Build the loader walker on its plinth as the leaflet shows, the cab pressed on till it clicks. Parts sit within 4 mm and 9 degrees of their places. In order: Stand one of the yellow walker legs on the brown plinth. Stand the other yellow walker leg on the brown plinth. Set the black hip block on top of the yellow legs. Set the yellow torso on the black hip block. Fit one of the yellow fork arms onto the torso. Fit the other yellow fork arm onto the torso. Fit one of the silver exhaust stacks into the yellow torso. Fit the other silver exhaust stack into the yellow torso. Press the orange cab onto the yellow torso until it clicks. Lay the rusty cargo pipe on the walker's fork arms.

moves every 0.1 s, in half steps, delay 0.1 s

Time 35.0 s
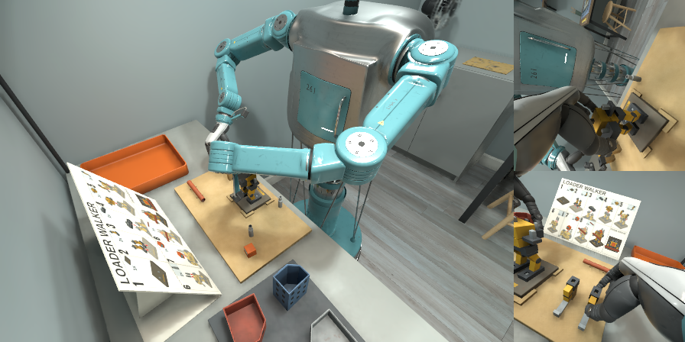C543 R459650428523590462420495440019t515523624i515570625m507544574e462589531 L484633389469587539420498440034t515487624i515420625m507455562e545583348

Rt501516496i502485496m500500497 L500486500t500503500i500497500
Rm500500497 L499466498t500505500i500495500m500501505
R500496500t501515496i501486496m500500497 L501448491500496500500m500501506
R501474497m500500497 L510440472500484500500m500500506e527470464
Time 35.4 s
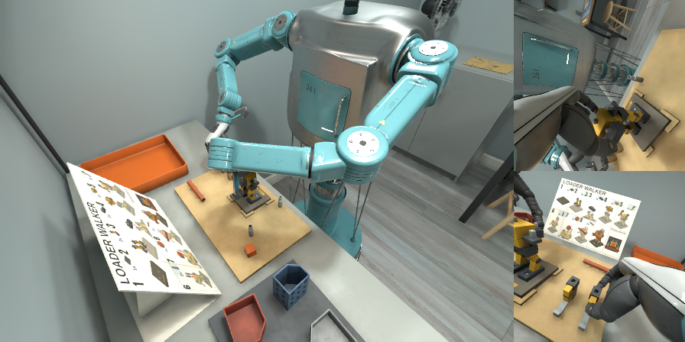C543 R459650428523590462420495440016t515526624i516568625m507544570e462589531 L484628389468587539420498440040t515491624i515416625m507456565e546580346

R508450491m500500497 L518444450500470500500m500500506e551472448
R523430472501500497500 L525462433502458499500m500500505e572484444
R537422453m500500497 L529482426502450499500m500501504
R548422439503498497500 L530496423502446499500
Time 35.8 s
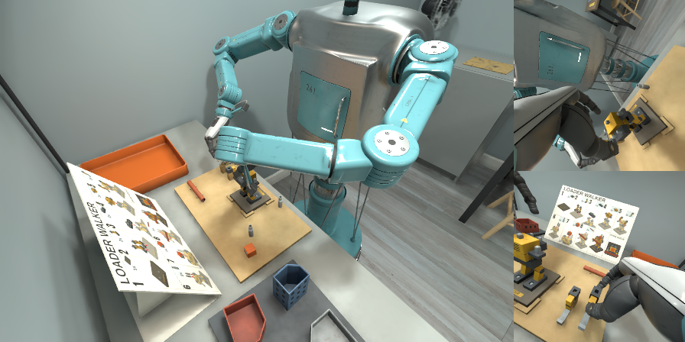C543 R463638424523590463420496440015t515526624i515568625m507544566e459587527 L487618377460587530437498422042t515492624i515415625m507456572e560576335

R552426433503498497500 L528504422500446500500
R554432431503500497500m500501498e471514400 L528508422500448500500
R554446433501500497500e478510396 L527512426502450499500
R550470438501498497500 L525512431502452499500
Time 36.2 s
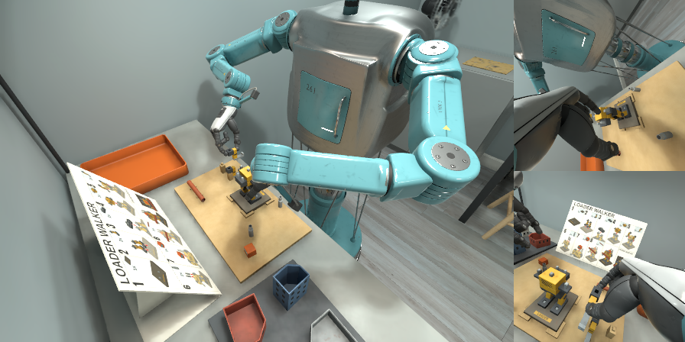C543 R474623410525590465420499440016t515526624i515568625m507544564e454590507 L493619360452587513472498404042t515493624i515415625m507457574e578577328

R540496448501500497500 L523512438500458500500e563492486
R525520467 L520510443500466500500m500500501
R510532486 L517510447500474500500
R503526497 L515508453500484500500
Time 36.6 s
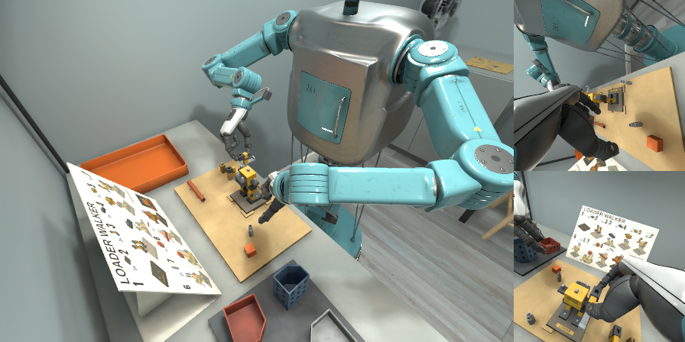C543 R481623401526590465420500440016t515526624i515568625m507545563e455594497 L498621346450587499501499400042t515493624i515415625m507457574e590576326

L513506462500492500500
L507504477
hold
hold
